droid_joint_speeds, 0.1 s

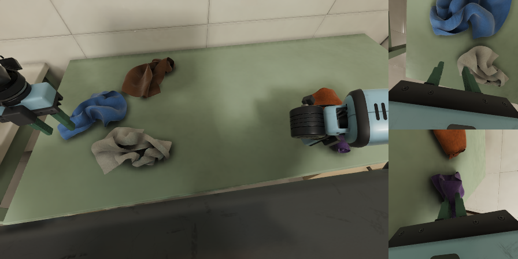R joints 123 64 -130 126 45 -112 65, 378 -484 845, 6 -83 -55, 2 -55 83, 10. L joints 111 62 -78 115 89 -97 59, 457 306 933, 0 0 -100, 11 -99 0, 45. Torso joints 391. Base. Head -8 58. Camera 188 -10 1280, 52 -7 -85, -14 -99 0

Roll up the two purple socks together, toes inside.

[0.01, 0.07, 0.10, 0.09, 0.12, 0.16, -0.05, 0.95, 0.00, 0.00, 0.00, 0.00, 0.00, 0.00, 0.00, 0.59, 0.000, 0.000, 0.000, 0.00, 0.00, 0.00]
